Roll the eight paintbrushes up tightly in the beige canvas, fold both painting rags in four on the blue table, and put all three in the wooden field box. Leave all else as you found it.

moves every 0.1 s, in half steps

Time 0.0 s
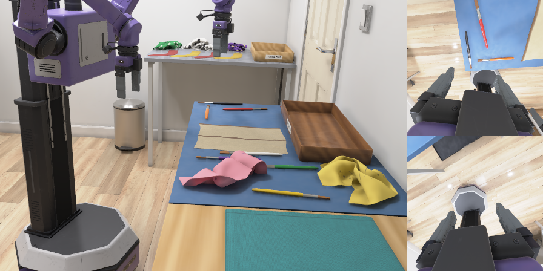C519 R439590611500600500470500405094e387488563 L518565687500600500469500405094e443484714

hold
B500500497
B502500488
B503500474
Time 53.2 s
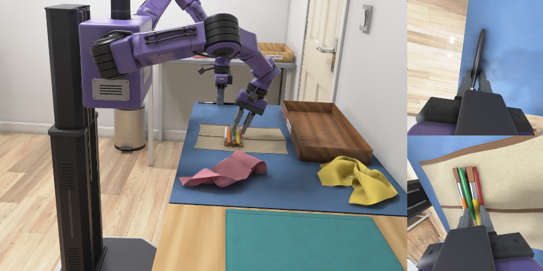C519 R532613593466594502594534495023e511527527 L521619695500600500497500400018e467501711

hold
L500500500500500500497
hold
L500500500500500500497
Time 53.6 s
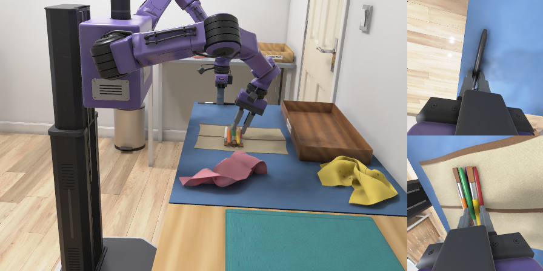C519 R532613593466594502594534495023e511527527 L521619695500600500497500400015e467501711

hold
L500500500500500500497
hold
L500500500500500500497
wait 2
R500492500 L499494498
R499482496e498496491 L500484497
R492466488 L499470490
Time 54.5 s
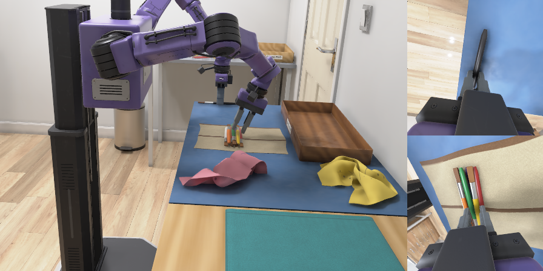C519 R532612593466594502594534495023e511527526 L521618695500600500497500400013e467500710

R483456475 L500458482
R471454461500500494500 L501452467500508500500
R461458452499500490503 L500452457500516500500
R453466446498500486500 L501456446500528500500e489486494
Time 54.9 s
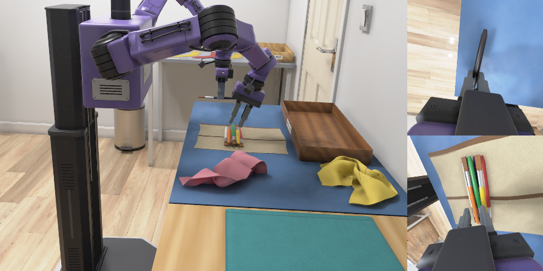C519 R529606589467595502594533495024e507521519 L521611691500600500495500400013e464497708

R449474444498498486503e458464428 L503458439500538500500e493490495
R447480442500498484500 L502464429500542500500e502494493
R446486441500500484503 L504466422500544500500e511494488
R445490439498500486500 L505470414500544500500e520494483
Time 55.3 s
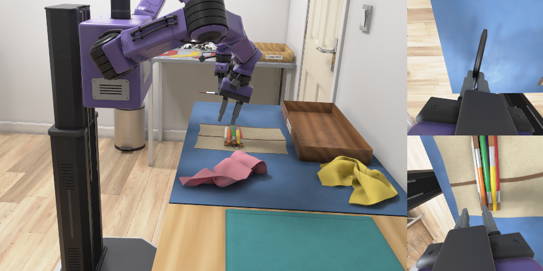C519 R520601580476597501597524496032e500515506 L522605681500600500474500403013e464495707

R442494439498500486504 L505472408498544501500
R442498442498500486500 L504476404498544501500
R442500442498500486504 L504480398498544501500
R443506444498500483500 L503482394499544498500e541494462
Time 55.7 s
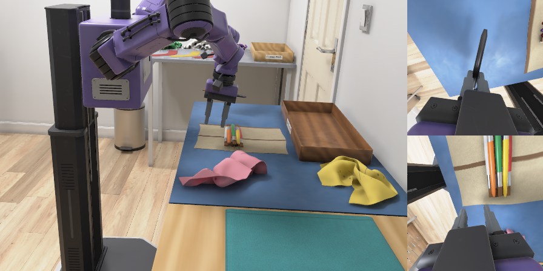C519 R510600568487599501599513495040e491513495 L523600663500600500448500415013e469493702

R443512444497500481500 L505486390499544498500e547498459
R450520451498500483500 L505488390499544498500
R461522465498500486500 L504492395498542501500
R477516480 L504496425498530501500
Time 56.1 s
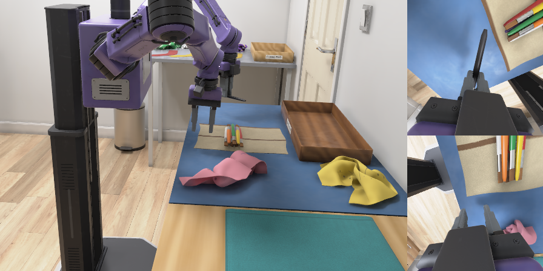C519 R501603559497600501600503495040e482514485 L523597645500600501428501431013e477493694

hold
hold
hold
hold
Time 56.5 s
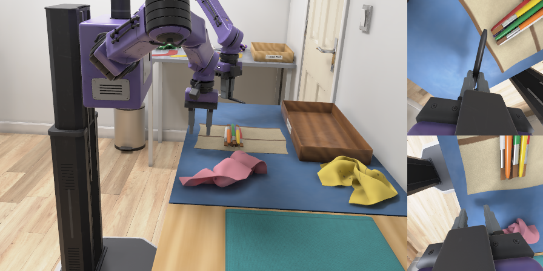C519 R500604558499600500600501495040e481514484 L524597640500600500423500436013e480493691

hold
L501500489499506498500
L502500475499512498500
L500500452500522500500
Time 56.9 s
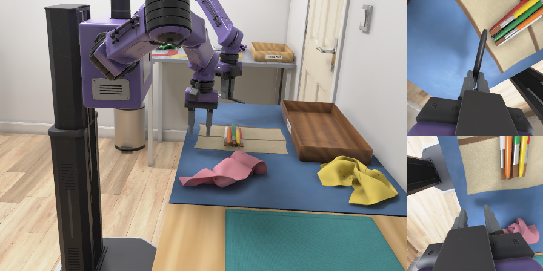C519 R500604558498600500600502495040e481514485 L524597638500600500421500438013e480493691

L502500429500530500500
L503500412500538500500e542512450
L502502402500542500500e546516446
L504504401500544500500e548520442
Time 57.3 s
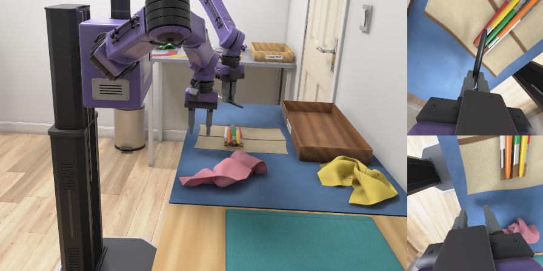C519 R500604558498600500600502495040e481514485 L524597625500600500411500455013e487494683

L504508401499544498500e545522437
L505512403499544498500e543526436
L505516408499544498500e541530438
L505522414499544498500e539534442
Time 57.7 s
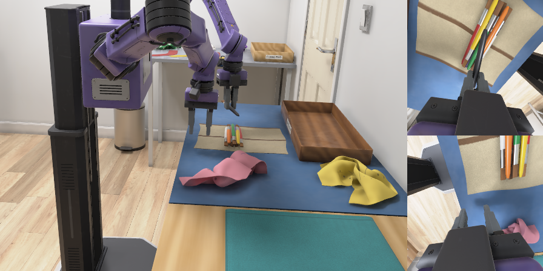C519 R500604558498600500600502495040e481514485 L525599609500600501402500480013e494498672

L504528422499542498500
L505542432499536498500
L505552442499526498500
L504552459499516498500
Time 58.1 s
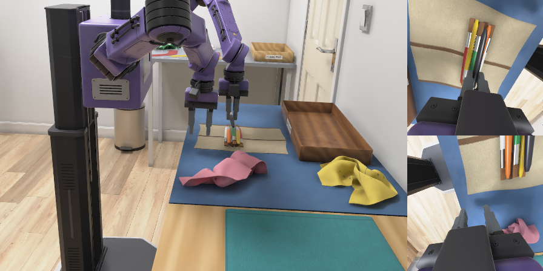C519 R500604558498600500600502495040e481514485 L526605597500600500400500501013e501505662

L503546476
L501528492
L499514498
hold
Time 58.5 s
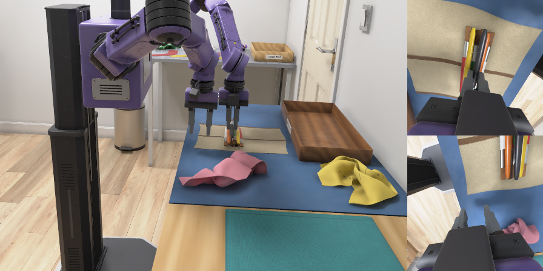C519 R500604558498600500600502495040e481514485 L527611593501600500400501504013e503508658

hold
hold
L501500502500500500510
hold
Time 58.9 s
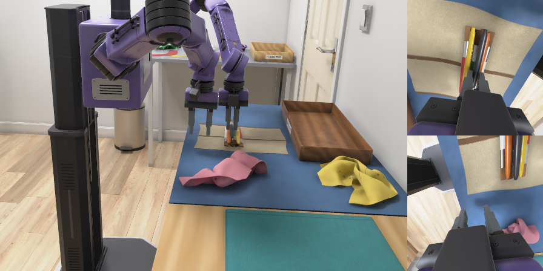C519 R500604558498600500600502495040e481514485 L526611593501600500400501504023e503508658

hold
L500500500
hold
hold
L498490501
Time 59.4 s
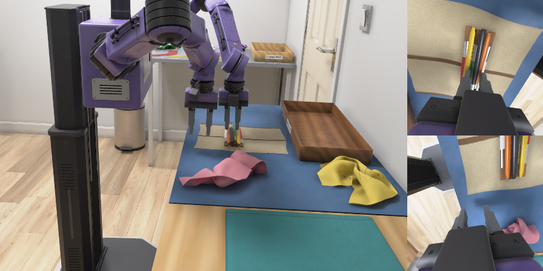C519 R500604558498600500600502495040e481514485 L527611594501600500400501504023e503508658

L494478505
L483462517
R500500503500500500497 L471456531500500503500
R502502511 L457462542e475468551
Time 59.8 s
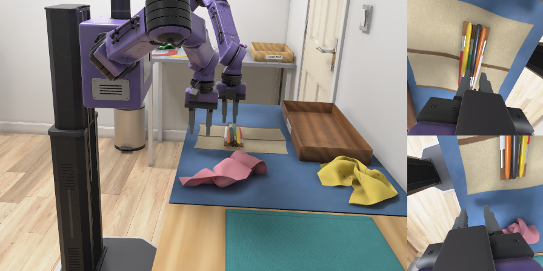C519 R500604558498600500600502495039e481514485 L524606596501600500400501504023e500504662

R504504523499500498497 L450476552501500502504e475472554
R507508539499500498497e540494537 L446492557
R511514549499500498497e550494549 L445506559
R510522555502500499497 L446518557
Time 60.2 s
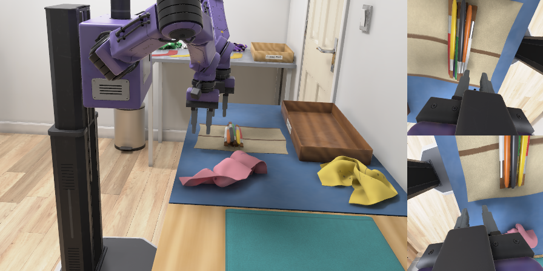C519 R501606565499600499600501495031e487513490 L514604606501600500400501504027e496500670

R510530555502500499497 L448530553500500503500
R508538549502498499497 L454546545
R507544542 L463554537
R507542529 L476552524
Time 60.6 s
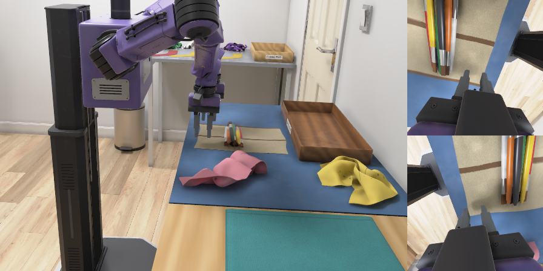C519 R502612573499600499600501496028e495513501 L507612613500600500400500504027e495499674

R503536516502500499500 L488540513
R501524507 L494524505
hold
hold
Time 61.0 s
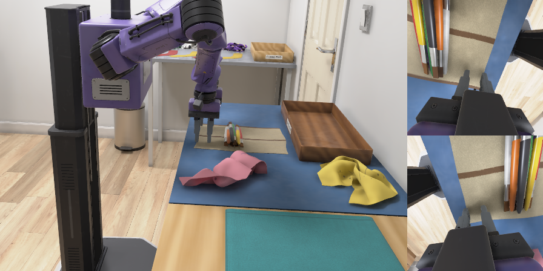C519 R503616575500600500600500496028e499515504 L506616614499600500400499504027e496500672

hold
R500502500 L500504500
R502506499 L500508500
R502510499 L500512500
R502512499 L500512500
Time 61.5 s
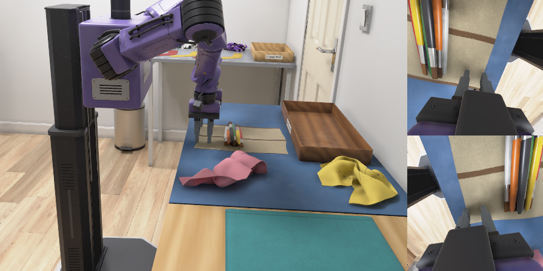C519 R503617574500600500600500496028e499516504 L506617614499600500400499504027e497501671

R500512500 L498512501
R500510500 L497510500
hold
L499504498
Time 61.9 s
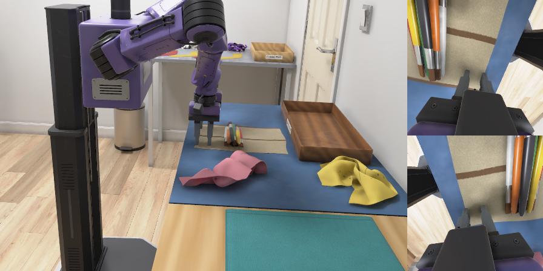C519 R503619574500600500600500496028e500516505 L506619615499600500400499504027e497501670

hold
L500502500
hold
hold
R500504500
Re503508500 L500504500
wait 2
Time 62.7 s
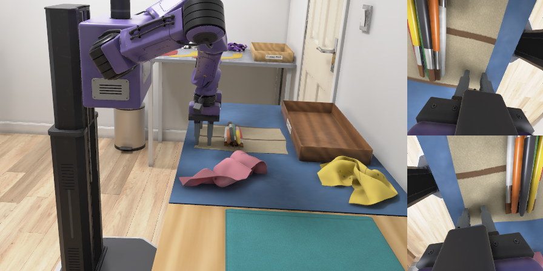C519 R503619574500600500600500496028e500517505 L506619614499600500400499504027e497501670

hold
R503504500500500500495 L503504500500500500495
R506504500 L504504499
R507504499500500500495 L507504499
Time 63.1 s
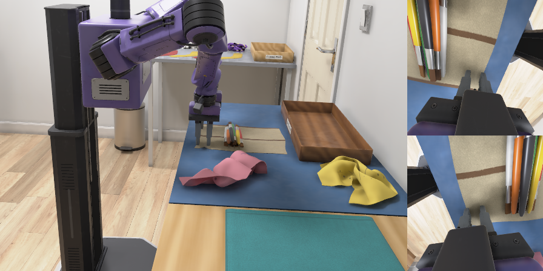C519 R503619574500600500600500496019e500517505 L506619614499600500400499504022e497502670

R508504501 L507504499500500500495
R508504501500500500495 L508504501
R510504499 L508504501500500500495
R509504498499500498496 L508504501e505510506
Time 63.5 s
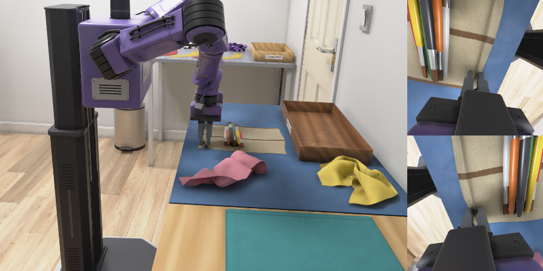C519 R504619574500600500600500496009e500517505 L507619614499600500400499504013e498502670

R509504498 L510504499500500500496
R507504499500500500497 L510504499
R508504501 L510504499500500500497
R507504499500500500497
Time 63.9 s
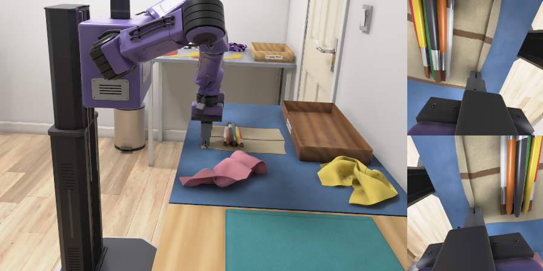C519 R505619574500600500600500496003e500517505 L508619614499600500400499504002e498503671

hold
hold
R504504499500500500504 L501504502500500500497
hold
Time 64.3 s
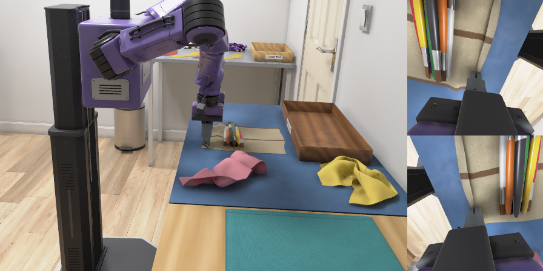C519 R505619574500600500600500496002e500517505 L508619614499600500400499504002e498503671

hold
L501506502500500500504
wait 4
R500500500 L500500500
R500494500 L498494501
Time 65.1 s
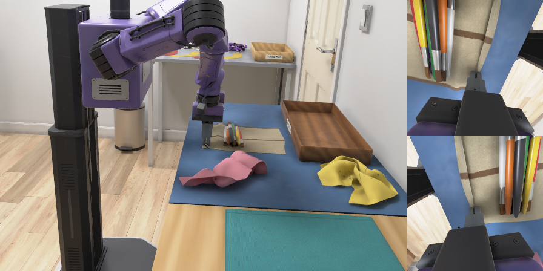C519 R505619574500600500600500496002e500517505 L508619614499600500400499504002e498503671

R500486500 L500486500
R503476500 L501478502
R504468499 L506470500
R510464499e487488488 L511464501
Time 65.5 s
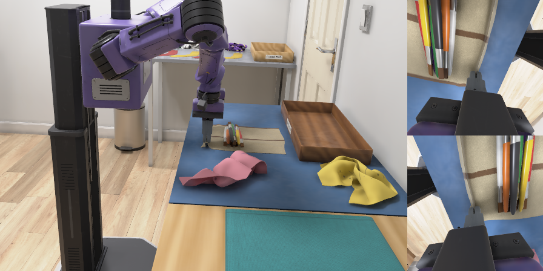C519 R506615574500600500600500496002e499515504 L508616614499600500400499504002e497501673

R517462498e485488486 L517462498
R523462499e487490488 L523462499
R527464498501500507500e491496489 L527468498501500510500
R530470498500500516500e499504493 L530472498501500520500
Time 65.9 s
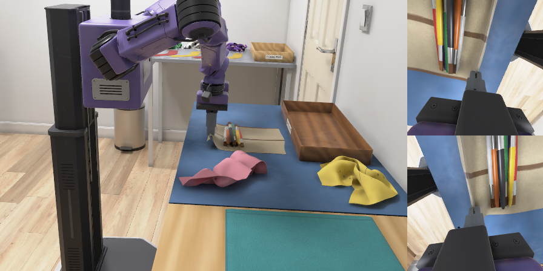C519 R509610574500600500600500496002e496514502 L511610614499600500400499504002e495500676

R531476499501500526500e507516496 L533478498501500528500
R534482500501500528500e513520502 L534484500502500530500
R537486500502500530500e516520510 L534488500501500531500
R537490500502500530500e519520515 L533492498502500530500
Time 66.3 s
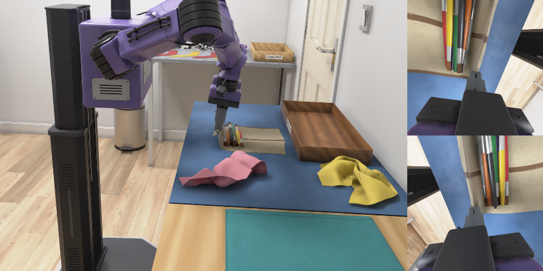C519 R515605574484599501599516496002e498516502 L517606614482598501402482504002e499506678

R537494497501500531500e523524520 L533496498502500530500
R537500497502500533500e525528523 L534502497502500530500
R537504497502500533500e528530526 L534506497501500531500
R536508498502500530500 L533510498501500531500
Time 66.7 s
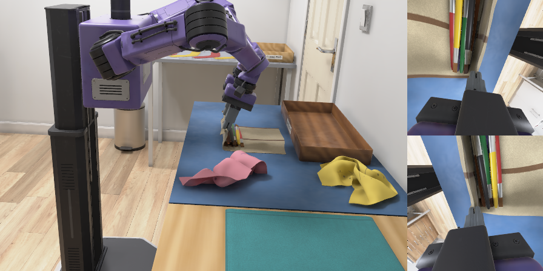C519 R521605574466594501594534496002e502521505 L523606614464593502407464504002e504514675

R533512498502500530500 L528512499501500531500
R528514499502500530500 L524514500502500530500
R521514500501500531500 L517512498502500530500
R516514500501500531500 L513510499502500530500
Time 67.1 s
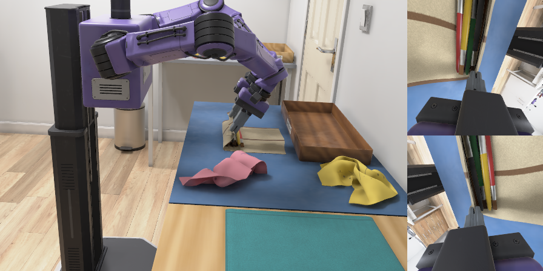C519 R526607574449586502586551497002e507526511 L528608613448585502415448504002e508522669

R510512499502500530500 L507510499501500528500
R507510499501500528500 L504510499501500528500
R503508500501500526500 L503508500501500526500
R502508499500500521500 L503506500501500520500
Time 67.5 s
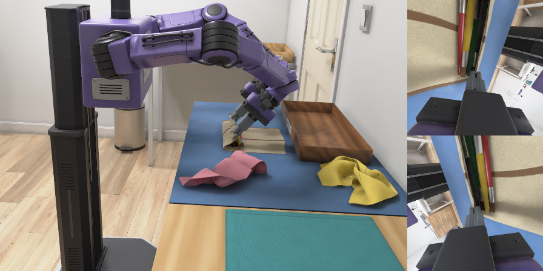C519 R528608573435576502576565497002e510532517 L529609613435576503425434503002e511529664

R500506500500500516500 L500504500502500514500
R500504500501500510500 L500502500501500510500
hold
hold
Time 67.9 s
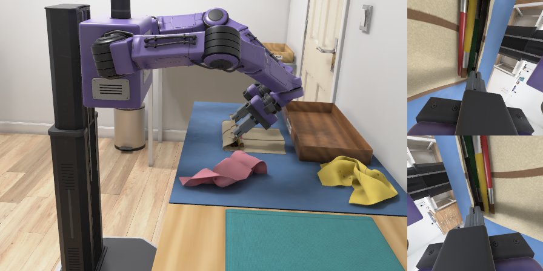C519 R528609573430571503571570497002e511534520 L529610613429571503429429503002e512533662

hold
hold
R500500500500500500510 L500500500500500500510
R500500500500500500506 L500500500500500500506
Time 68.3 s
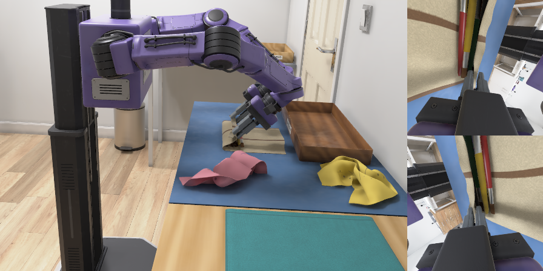C519 R528609573430571503571570497008e511534520 L529610613429571503430429503012e512533662

hold
hold
hold
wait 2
R503500500 L503500500
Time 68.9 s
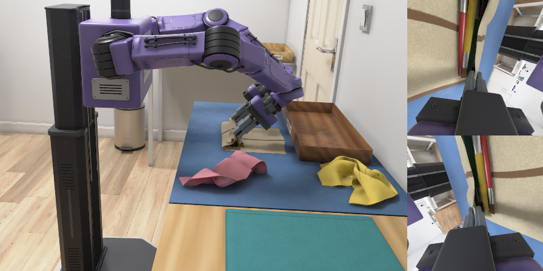C519 R528609573430571503571570497006e511534520 L529610613429570503430429503007e512533662

R510500499 L510500499
R517500498 L517502498
R523504499 L523502499
R526506499 L526506499
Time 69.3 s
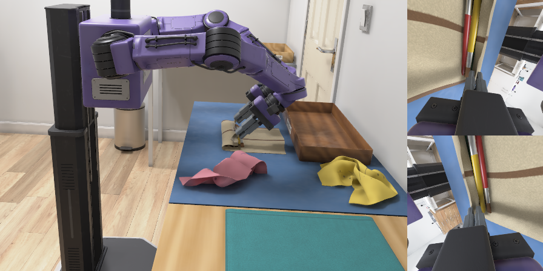C519 R531610573430571503571570497006e512535522 L532610613429570503430429503007e512534660

R527508498 L527508500
R528510499 L528510499
R528514499500500497503 L528514499500500497500
R528514499499500493500 L527516498500500494500
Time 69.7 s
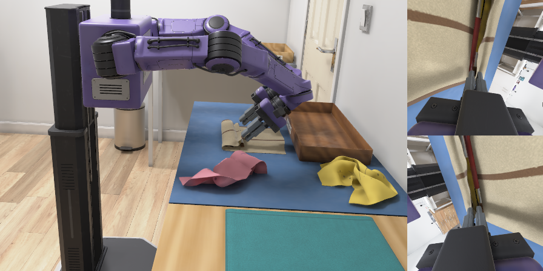C519 R536612573430571503571570497009e513538525 L537612613429571503429429503007e513538656

R527512498499500490500 L527514498501500492503
R524508497498500489500 L526508499501502489500
R521504497499500490500e500504500 L523504499499502487500
R518500500499500487500e499500493 L520500499499500487500
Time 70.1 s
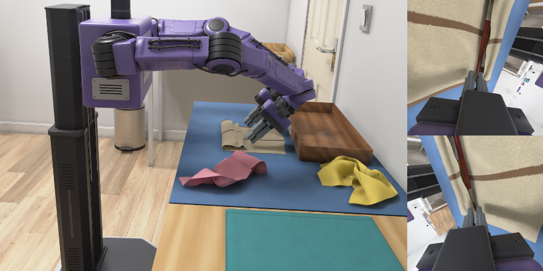C519 R540613573434575502575566497009e513538527 L541613613434575503425434504009e513540654

R516498500499500487505 L517498498498500489500
R514496501499500487500 L517496498498500489500
R513494499499500490500 L516494500498500489503
R511492501499500490500 L516492500501500489500
